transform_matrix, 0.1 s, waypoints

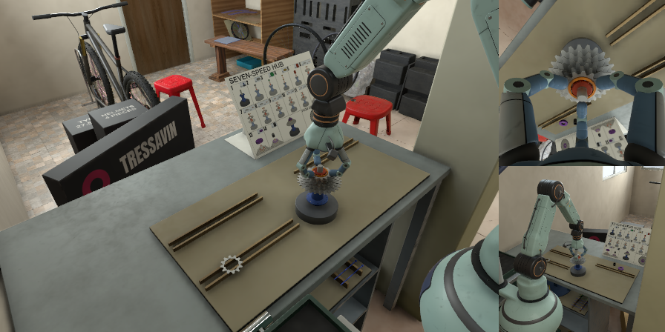R 431 4 967, 1 -1 -100, 92 38 1, 46, tips 0 -31 133, 27 15 132, -27 15 133. Base. Camera -4 570 1490, 65 -50 -58, -63 -77 -4
matrix: -0.385 0.923 0.012 0.431 0.923 0.385 -0.006 0.004 -0.010 0.009 -1.000 0.967; gripper: 0.046; thumb: 0.000 -0.031 0.133; index: 0.027 0.015 0.132; middle: -0.027 0.015 0.133
base: 0.000 0.000 0.000

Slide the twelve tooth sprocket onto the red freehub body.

matrix: -0.384 0.923 0.005 0.431 0.923 0.384 -0.006 0.004 -0.008 0.002 -1.000 0.973; middle: -0.027 0.016 0.133
base: 0.000 0.000 -0.001
